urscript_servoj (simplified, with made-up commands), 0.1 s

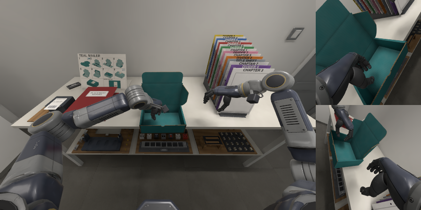R joints 61 71 -50 88 89 -86 -27, 524 -279 972, 12 13 -98, 68 71 17, 60, tips 15 10 124, 21 85 126, 4 85 125, -13 85 122, -28 87 109. L joints 26 81 -77 99 56 -75 43, 517 10 901, 4 -1 -100, -89 46 -4, 26, tips 15 -27 124, 21 -67 125, 4 -67 126, -12 -68 121, -27 -70 109. Torso joints 460. Base. Head 0 41. Camera 118 0 1329, 75 0 -66, 0 -100 0
right: servoj([1.0603, 1.2393, -0.8687, 1.5380, 1.5525, -1.4954, -0.4708])
right: rq_move(95)
right: set_thumb([0.015, 0.010, 0.124])
right: set_index([0.021, 0.085, 0.126])
right: set_middle([0.004, 0.085, 0.125])
right: set_ring([-0.013, 0.085, 0.122])
right: set_little([-0.028, 0.087, 0.109])
left: servoj([0.4607, 1.4184, -1.3449, 1.7292, 0.9805, -1.3144, 0.7548])
left: rq_move(187)
left: set_thumb([0.015, -0.027, 0.124])
left: set_index([0.021, -0.067, 0.125])
left: set_middle([0.004, -0.067, 0.126])
left: set_ring([-0.012, -0.068, 0.121])
left: set_little([-0.027, -0.070, 0.109])
set_torso([0.460])
set_base([0.000, 0.000, 0.0000])
set_head([0.0039, 0.7177])

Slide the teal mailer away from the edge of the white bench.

right: set_index([0.021, 0.085, 0.125])
left: servoj([0.4033, 1.4363, -1.3743, 1.8178, 0.8630, -1.4760, 1.0856])
left: set_thumb([0.015, -0.026, 0.124])
left: set_index([0.021, -0.068, 0.126])
set_base([0.000, 0.000, 0.0007])
